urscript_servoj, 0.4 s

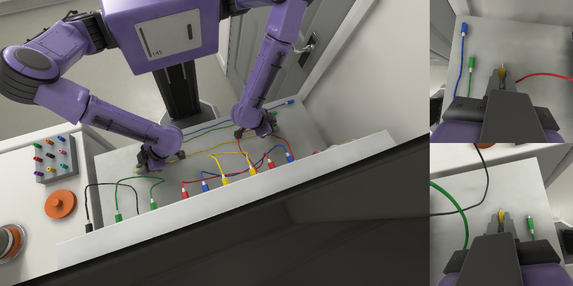R joints 123 19 38 109 68 101 -48, 448 -243 37, 0 -64 -77, -100 1 0, 14. L joints 132 8 24 111 82 79 -49, 465 266 36, 8 64 -76, 99 -14 -1, 14. Torso joints 735. Base. Camera 717 -67 776, -34 13 -93, 34 94 0
servoj([2.1383, 0.3348, 0.6584, 1.9024, 1.1814, 1.7556, -0.8424]) # right
rq_move(216) # right
servoj([2.3040, 0.1391, 0.4166, 1.9359, 1.4304, 1.3780, -0.8532]) # left
rq_move(216) # left
set_torso([0.735])
set_base([0.000, 0.000, 0.0000])

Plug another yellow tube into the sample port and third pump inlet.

servoj([2.3281, 0.2911, 0.8159, 2.1683, 1.2134, 1.8154, -0.8830]) # right
rq_move(232) # right
servoj([2.4387, 0.1231, 0.3886, 2.0652, 1.3535, 1.3159, -1.0121]) # left
rq_move(232) # left
set_base([0.000, 0.000, -0.0003])
